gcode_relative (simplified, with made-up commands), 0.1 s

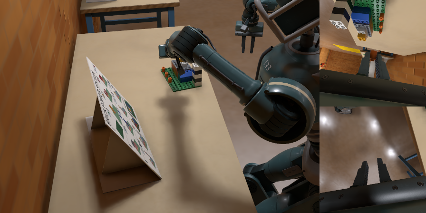R 292 -420 130, 0 0 -100, 98 21 0, 23. L 543 -199 176, 38 -72 -58, 88 47 -1, 15. Base. Camera -62 1173 977, 36 -73 -58, -91 -41 -4

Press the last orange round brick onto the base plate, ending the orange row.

T2 G91 G1 X-0.4 Y-2.0 Z-24.0 A0.2 B0.1 C-0.6 S8.5
